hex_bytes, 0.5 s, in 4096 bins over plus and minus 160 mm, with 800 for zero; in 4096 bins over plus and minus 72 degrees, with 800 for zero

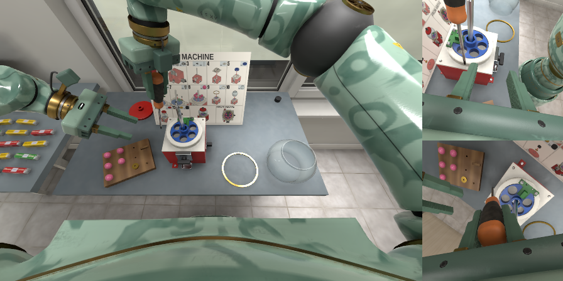R -143 256 301, -21 97 -10, 65 22 73, 29. L -227 323 230, 80 60 -1, -1 0 -100, 46. Base. Head 0 60. Camera 558, 0 86 50, 100 0 0

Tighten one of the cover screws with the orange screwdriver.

87C9CC7486EB74E5D8D3D8027F97F7800800800946800800800800800
